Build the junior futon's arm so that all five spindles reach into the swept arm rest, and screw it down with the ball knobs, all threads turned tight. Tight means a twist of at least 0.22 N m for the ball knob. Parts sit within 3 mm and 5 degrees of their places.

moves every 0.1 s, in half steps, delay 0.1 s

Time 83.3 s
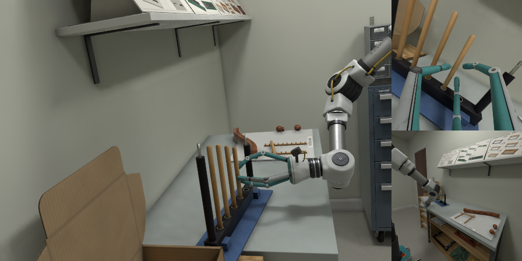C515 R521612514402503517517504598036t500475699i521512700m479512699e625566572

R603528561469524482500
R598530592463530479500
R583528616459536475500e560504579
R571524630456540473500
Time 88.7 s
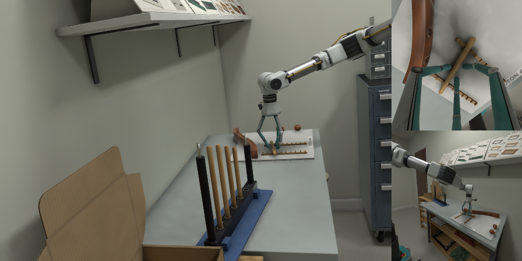C515 R571634641500600500599500488034t500477699i520511699m480512700e658535626

hold
Rt500503500i498499500m502499500
Rt500505500i496498500m504497500
Rt500505500i496498500m504497500
Rt500505500i496498500m504498500
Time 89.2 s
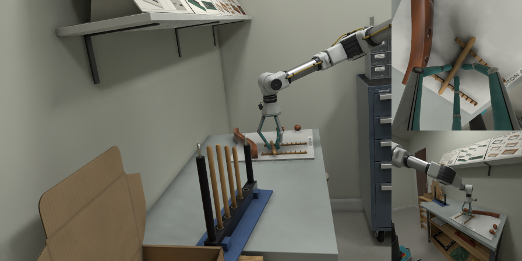C515 R571635641500600500599500488028t500480699i518510699m482510699e659535626

Rt500501500i496498500m504498500
Rt500499500i496498500m504498500
Rt500499500i496498500m504498500
Ri496498500m504498500
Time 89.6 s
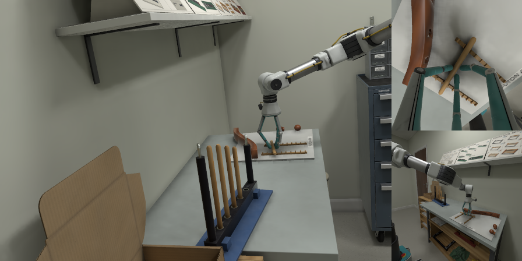C515 R571635641500600500599500488020t500481700i513507699m487507699e659535626

Ri496497500m504498500
Ri496497500m504497500
Ri496497500m504497500
Ri495497500m505497500
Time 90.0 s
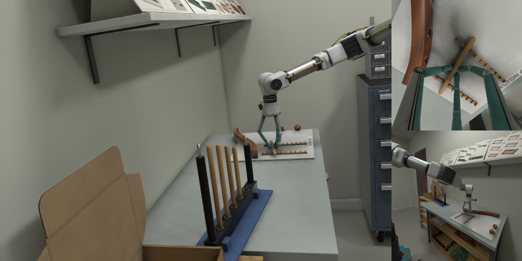C515 R571635641500600500599500488013t500480700i508505700m492505700e659535626

Ri500499500m505497500
Rt500505499i497497498m503497498
Rt500509497i491494495m507494495
Rt500513495i486491493m512491493
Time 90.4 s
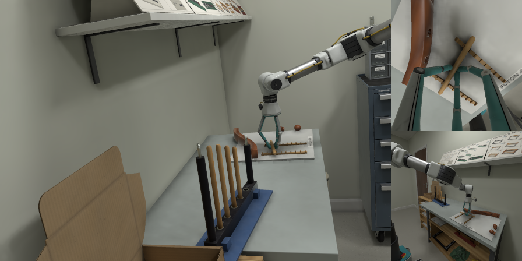C515 R571635641500600500599500488010t500480700i506504700m495504700e659535626

hold
Rm513491494
Rt500511497
hold
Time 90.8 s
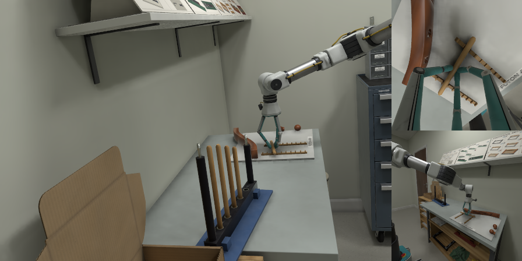C515 R571635641500600500599500488007t500482699i504504699m495504699e659535626

hold
hold
R501482496502498502500
R499466492507494505500
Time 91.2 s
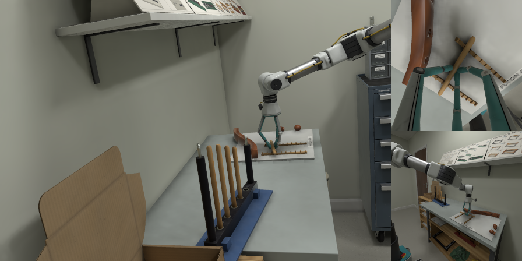C515 R571635641500600500599500488007t500482699i504504699m496504699e659535626

R490440473513486510500
R482424450522478515500
R471426415531470522500
R461438382538464527500
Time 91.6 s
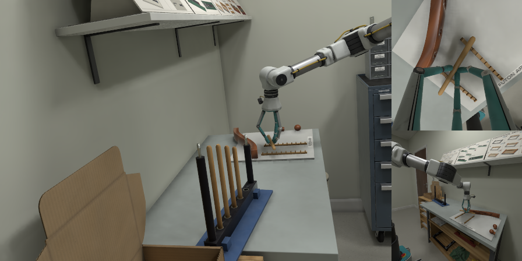C515 R568626638494600508600506496007t500482699i504504699m496504699e662532628

R458454358542460531500
R458466344544458533500
R462476342545458535500
R465482339545458537500
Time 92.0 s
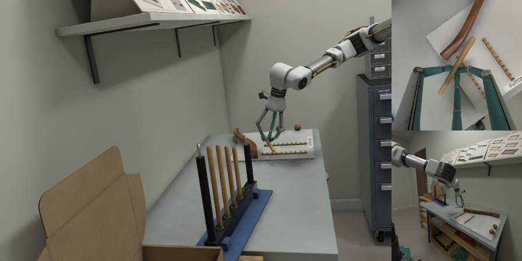C515 R561619618475593527596520520007t500482699i505504699m496504699e664533629

R470484341545460537500
R473486338547460538500
R473484338547462538500
R475484338549462538500
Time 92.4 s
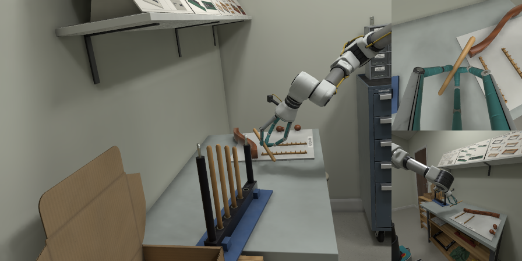C515 R554616594451577540583529547007t500482699i505504699m496504699e659543623

R477482336549462538500
R481482335551464538500
R481478333551464540500e438568411
R481476333551466540500e433560404
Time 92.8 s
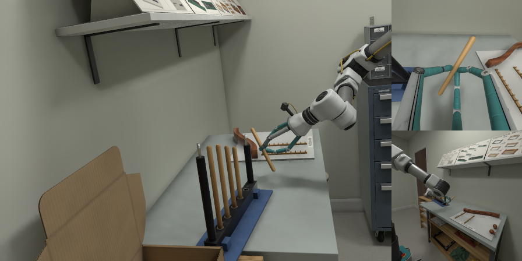C515 R549612570429554545566529570007t500482699i505504699m496504699e651556612

R478472331553468538500
R474470332553470536500
R463468337553470534500
R449468351552472532500
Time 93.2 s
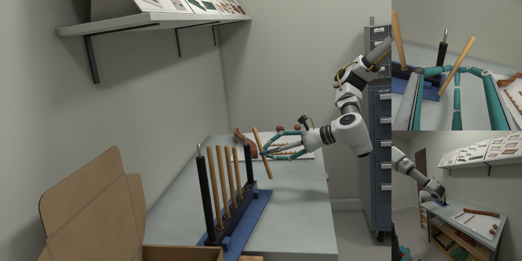C515 R544606543413525543547518586007t500482699i504504699m496504699e640565595

R426478395544478527500
R410492441535484520500
R415502483522490513500
R436508502
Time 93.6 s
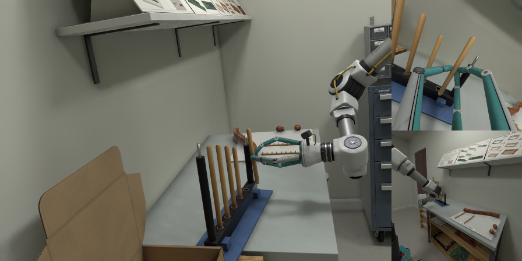C515 R532602526407502535536502593007t500482699i504504699m496504699e630568579

R465506507504496501500
R484502502
hold
hold
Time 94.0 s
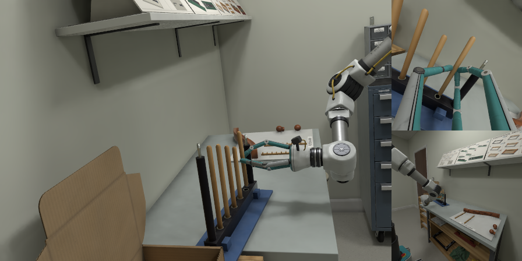C515 R526603527406500534534500594007t500482699i504504699m496504699e628567577

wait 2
R502498498
R502502498
R502504498498500502500
R502508498
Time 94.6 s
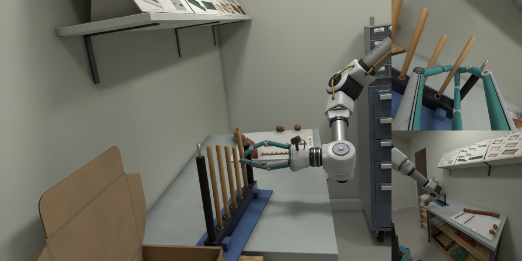C515 R525604527406500533533500594007t500482699i504504699m496504699e628567577

R502510498
R502512498
R502512500
R502512500
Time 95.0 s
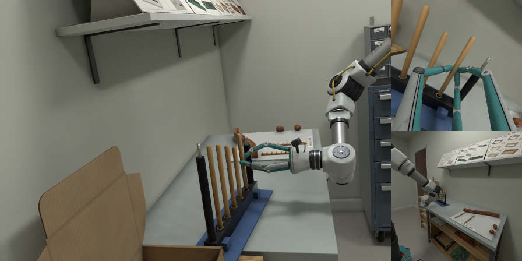C515 R525605527406500533533501594007t500482699i504504699m496504699e628567576

R502512500
R502512498
R502512498
R502512498
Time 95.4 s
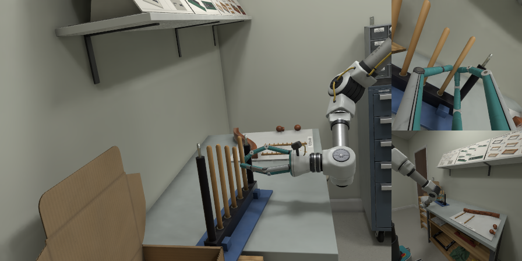C515 R525608527406500533533501594007t500482699i504504699m496504699e628568575

R502512498
R501512496
R501510496
R501512496
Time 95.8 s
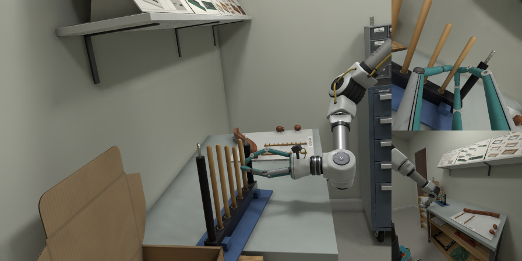C515 R525610527406499533533501594007t500482699i504504699m496504699e629569574

R502512498
R502512498
R502512498
R502512498
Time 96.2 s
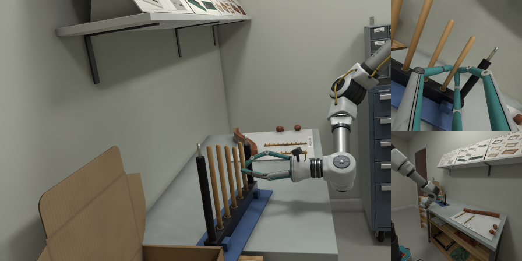C515 R525612527406499533533501594007t500482699i505504699m496504699e629570573

R502510500
R502508498
R502504498
R502502498
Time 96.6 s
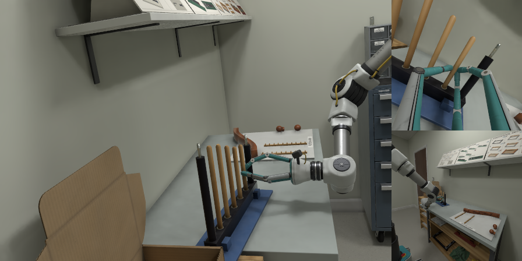C515 R525614527406499533533501594007t500482699i505504699m496504699e629571572

hold
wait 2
Rt500506498i494496497m506496497
Rt500501500i500500501m500500501
Rt500499500i501500500m499500500
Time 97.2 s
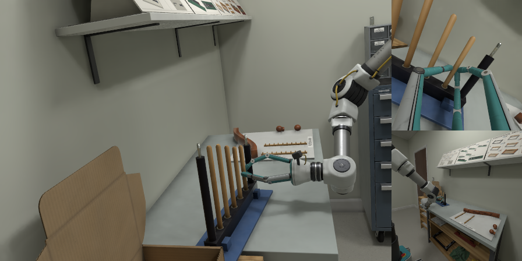C515 R525615527406500533533501594008t500482699i505504699m495504699e629571572

Rt500498500i501500500m499500500
Rt500498500i502500499m498500499
Rt500498500i502501500m498501500
Rt500492500i512506500m488506500
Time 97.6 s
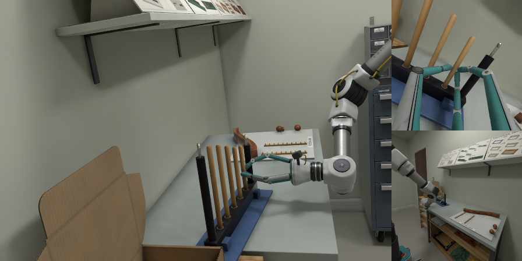C515 R525615527406500533533501594013t500479699i507505699m493505699e629571572

Ri513507500m486507500
Rt500496500i510505500
Rt500501500
R510498497498500502500t500503500e498496502
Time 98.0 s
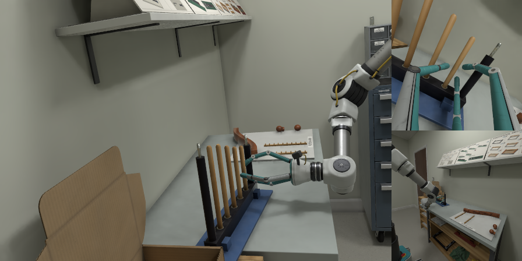C515 R525615527406500533533501594037t500472699i520512699m480512699e629571572

R523498493495498507500t500503500i501500500
R550494494486498514500
R581492500473496524500
R600486522458496532500
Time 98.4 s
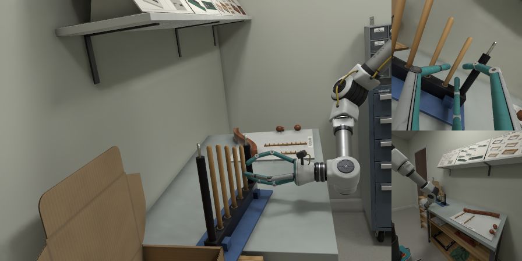C515 R529614526406497533532506594036t500475699i521512699m479513699e630571573

R599480548447496539500
R584476572437498540500
R565476586432500539500
R549478597430504537500t500494500i506504500m494503500e548494562
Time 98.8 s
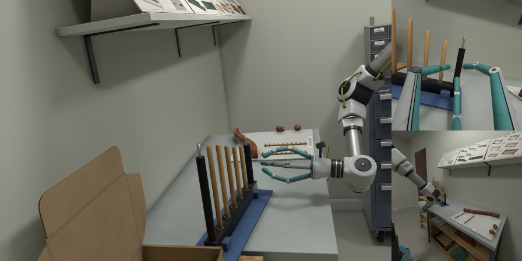C515 R544611534406489533527539588036t500475699i521512699m479513699e638574581

R537480598428508533500t500488500i511506500m489506500
R527480599425510530500i510506500
R519480598425514526500
R514480597424516522500m498501500
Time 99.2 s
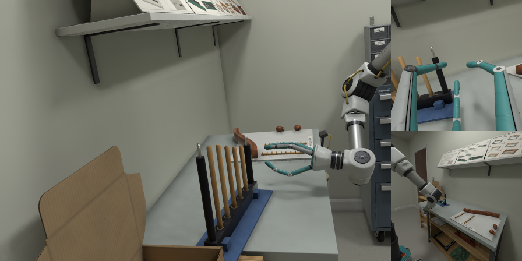C515 R550608551410488541520574564060t500464699i531518699m469518699e646573590

R508480596424520518500
R506482594423522516500e534480548
R502482593425526514500
R497482589425528512500
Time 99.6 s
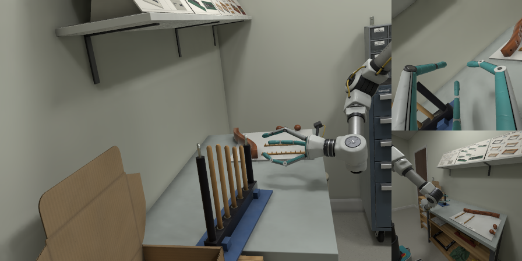C515 R551606567415500553516595526061t500463699i532519699m468519699e652571598

R495482587427532509500
R492482582430532507500
R491484572436532506500
R493488557448526505500
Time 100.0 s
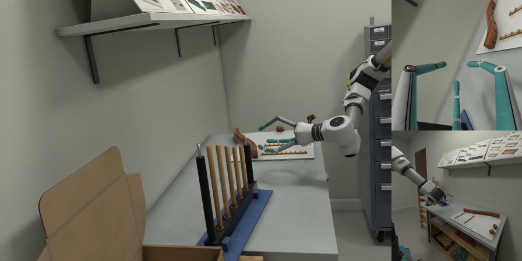C515 R550605582425519563513598485061t500463699i532519699m468519699e656568604

R495492541462520503500
R497494525478514503500
hold
R500496502496504501500
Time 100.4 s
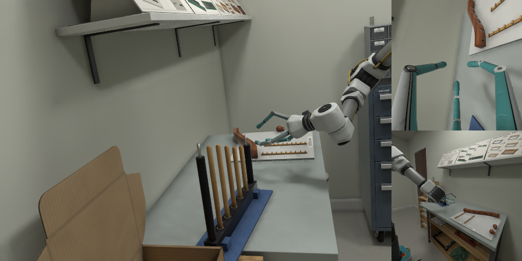C515 R550605589431532565508593464061t500463699i532519699m468519699e658566607

hold
hold
hold
B504500496
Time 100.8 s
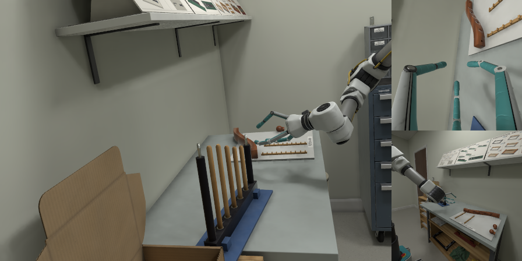C515 R550605589432532566508592462061t500463699i532519699m468519699e658567607

B515500484
B530499468
B544498452
B554496441
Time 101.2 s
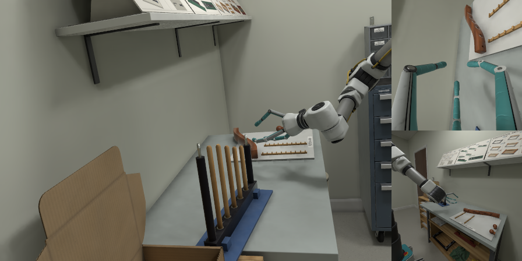C515 R548605598436532570505592462061t500463699i532519699m468519699e657567609

B560496436
B559496437
B552497444
B541497455
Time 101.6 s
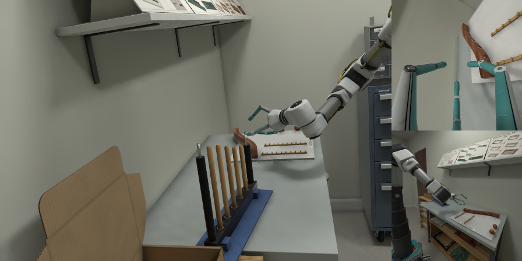C515 R546606627449533580499592462061t500463699i532519699m468519699e656566617

B527499471
hold
hold
hold
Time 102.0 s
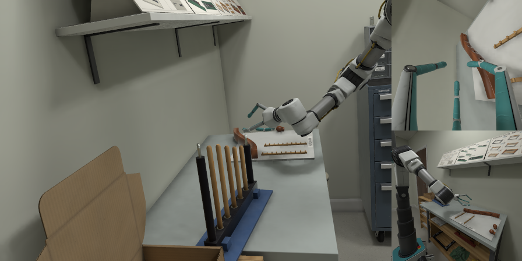C515 R547606638455533583496592462061t500463699i532519699m468519699e656566622

hold
hold
hold
hold
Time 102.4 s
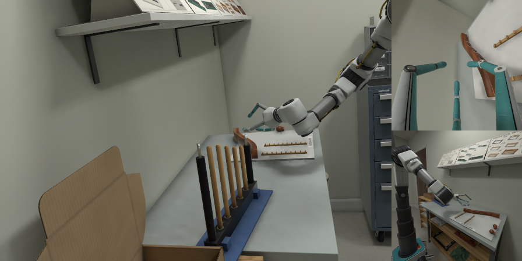C515 R547605638455532583496592462061t500463699i532519699m468519699e655567622

R502496504494504503500
R502496514489508505500
R502492530475518511500
R502490546464526515500
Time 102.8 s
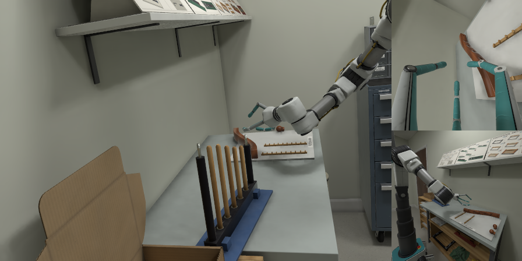C515 R547605639456535583494591459061t500463699i532519699m468519699e656566622

R501490558452536520500
R500490566448542523500
R499490569447546525500
R495492569447548527500
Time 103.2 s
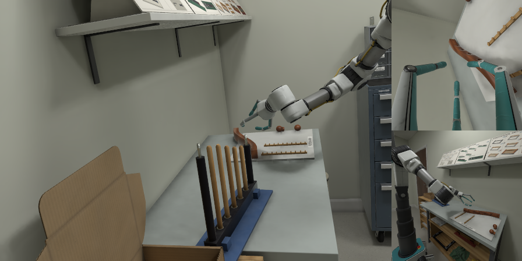C515 R548605648467551580475577441061t500463699i532519699m468519699e655566623

R492492567447550527500
R490494566449552529500
R488496564451554528500
R484500563453556528500
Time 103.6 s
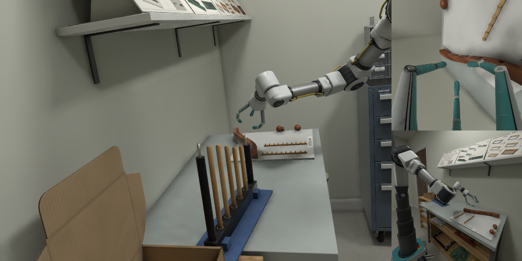C515 R547606659479568570448553433061t500463699i532519699m468519699e652565622

R481506559455558530500
R477510553457558530500
R472518546462560531500
R469526538464558531500
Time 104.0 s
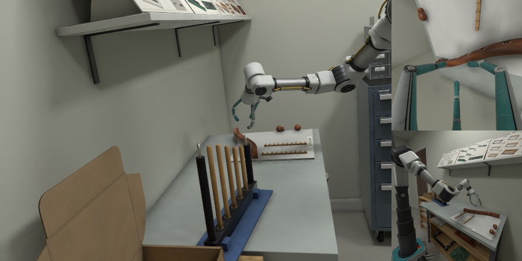C515 R544609668487582556422527444061t500463699i532519699m468519699e644566620

R469534528470556530500
R472540518475550527500
R483540508482538520500
R490534501490524513500
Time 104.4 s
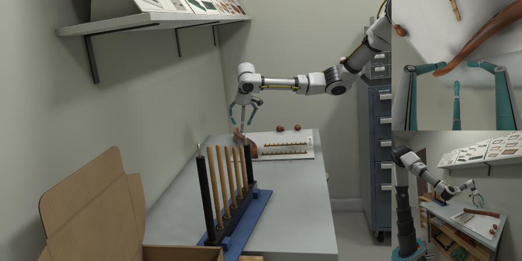C515 R539615672489589545406505468061t500463699i532519699m468519699e634566615

R496522499495512507500
hold
hold
hold
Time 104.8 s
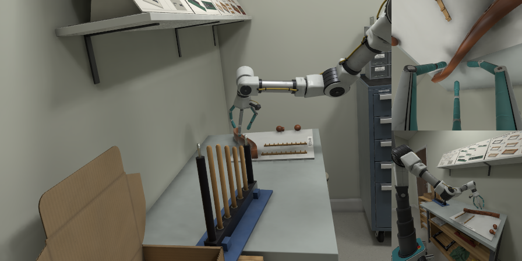C515 R538619672489590542403500475061t500463699i532519699m468519699e632567613

hold
R501502496
R499510496
R499524496
R498536498
R498546502
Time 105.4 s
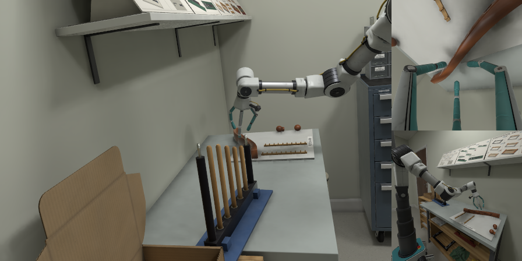C515 R538621672489590543403500475061t500463699i532519699m468519699e632568612

R497550506500502502500
R497546510
R498538512
R499526510
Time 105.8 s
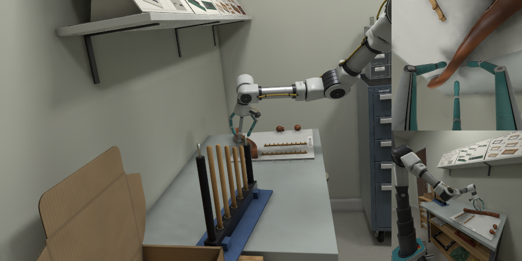C515 R538628673489590543403500475061t500463699i532519699m468519699e631569611

R499514504t500502500i498499500m502499500
R500506500t500504500i496498500m504498500
R502500498504500499500t500504500i496498500m504498500
R501498496506500501500t500504500i496498500m504498500
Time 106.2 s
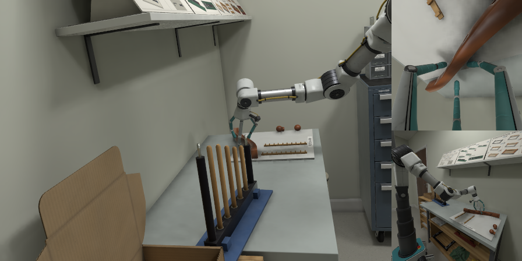C515 R537632674489590543403500476057t500465699i530518699m470518699e630569610

R501498494510500503500t500504500i496497500m504498500
R501500494515500504500t500504500m504497500
R503500494521500505500t500499500i496498500m504497500
R501500492525500507500i496498500m504498500
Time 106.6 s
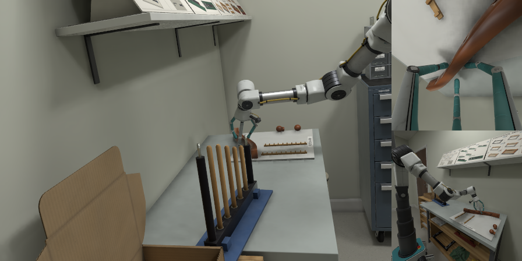C515 R537633674488588546403500476047t500469699i526515699m475515699e632570610

R503502492527500507500i496498500m504498500
R503502492529500506500i497498500m504498500
R503502492529500506500i497498500m504498500
R503502492529500506500i497498500m503498500
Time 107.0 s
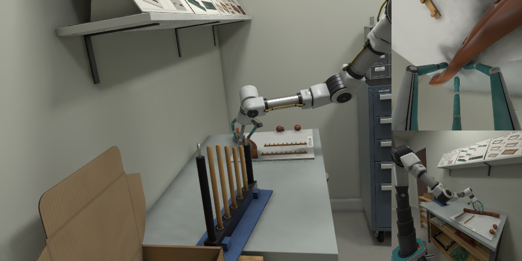C515 R537633674485580558403500476041t500467699i521512699m480512699e636574608

R501502490527498507500i497498500m503498500
R503500492523498505500i497498500m503498500
R501498492517498506500i497498500m503498500
Ri497498500m503498500
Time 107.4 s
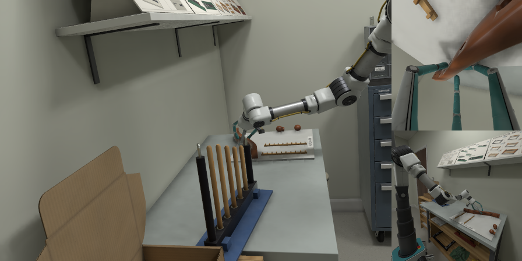C515 R537633674483570569403500475034t500467699i517510699m484509699e639577606

Ri497498500m503498500
Ri497498500m503498500
R502498498502500500500i497498500m503498500
Ri497498500m503498500
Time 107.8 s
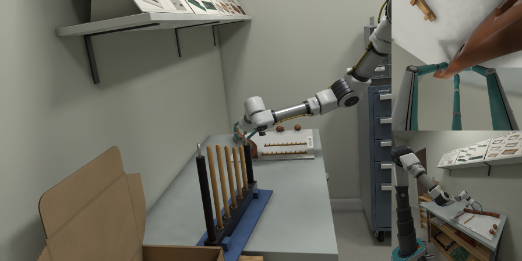C515 R537633674481567572403500475028t500467699i513507699m488507699e640577606

Ri497498500m503498500
Ri497498500m504498500
Ri497498500m504498500
Ri496498500m499500500
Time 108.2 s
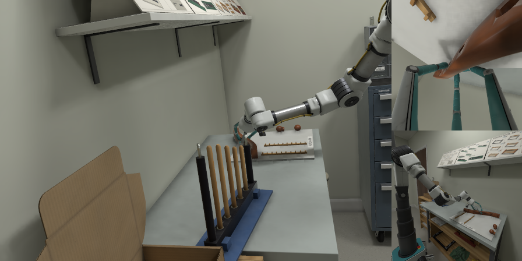C515 R537633674481567572403500475023t500467699i510505699m492505699e640577605

Rt500511497i487493494m513492494
Rt500524493i474485486m527484485
Rt500533489i466478478m536478477
Rm534478479
